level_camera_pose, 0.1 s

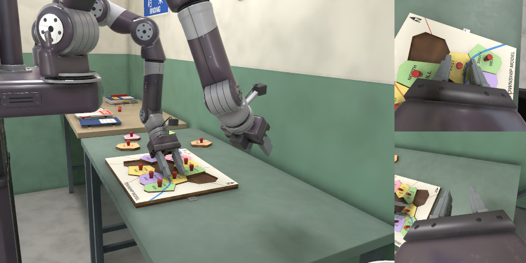R 158 239 800, 47 64 61, 79 0 -61, 42. L -63 388 993, 41 69 -59, -83 0 -56, 42. Base. Camera 431, 1 25 97, 100 -2 0
R540560450547564561579500439042 L484597498541569441417500444042 B500500500

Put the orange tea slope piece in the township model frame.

L484595498541569441417500444042
